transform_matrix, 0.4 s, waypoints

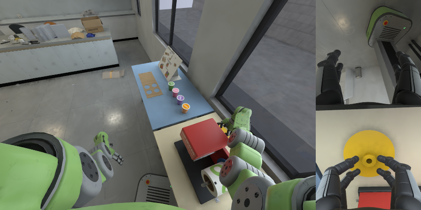R 550 -457 849, -2 5 -100, -89 -45 -1, 42, tips 18 -29 146, 18 29 147, -18 29 147, -18 -29 147. L 213 398 686, -49 -29 -82, 26 -95 18, 126, tips 18 74 147, 18 -74 147, -18 -74 147, -18 74 147. Base. Camera 109 11 1659, 61 9 -78, 14 -99 0
right matrix: 0.455 -0.891 -0.019 0.550 -0.889 -0.455 0.049 -0.457 -0.052 -0.005 -0.999 0.849; gripper: 0.042; thumb: 0.018 -0.029 0.146; index: 0.018 0.029 0.147; middle: -0.018 0.029 0.147; ring: -0.018 -0.029 0.147
left matrix: 0.829 0.262 -0.494 0.213 0.128 -0.949 -0.290 0.398 -0.544 0.177 -0.820 0.686; gripper: 0.126; thumb: 0.018 0.074 0.147; index: 0.018 -0.074 0.147; middle: -0.018 -0.074 0.147; ring: -0.018 0.074 0.147
base: 0.000 0.000 0.000

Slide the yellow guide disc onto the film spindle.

right matrix: 0.454 -0.890 -0.029 0.549 -0.890 -0.455 0.039 -0.457 -0.047 0.008 -0.999 0.827; gripper: 0.038; thumb: 0.018 -0.027 0.146; index: 0.018 0.026 0.147; middle: -0.018 0.026 0.147; ring: -0.018 -0.026 0.147
left matrix: 0.829 0.262 -0.494 0.213 0.127 -0.948 -0.290 0.398 -0.544 0.178 -0.820 0.686
